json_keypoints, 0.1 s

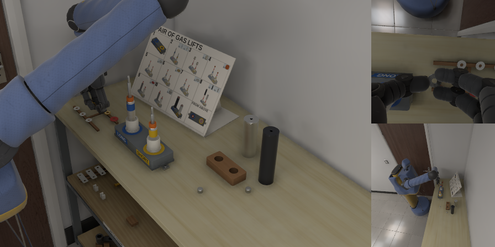R 547 93 100, 0 1 -100, 5 100 1, 5, tips 0 -17 158, 15 11 160, -15 11 160. Base. Camera -178 -1323 1114, 51 64 -57, 78 -62 0
{"arm": {"points": [547.5, 91.6, 220.2, 546.7, 80.1, 100.1, 548.0, 105.3, 100.4], "thumb": [0.0, -16.7, 158.4], "index": [15.2, 11.1, 160.1], "middle": [-15.2, 11.0, 160.0]}, "base": [0.0, 0.0, 0.000]}

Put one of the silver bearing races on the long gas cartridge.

{"arm": {"points": [553.1, 65.7, 272.4, 551.8, 55.0, 152.3, 552.9, 77.7, 152.4], "thumb": [0.0, -15.2, 157.6], "index": [15.2, 9.8, 159.3], "middle": [-15.2, 9.7, 159.3]}}
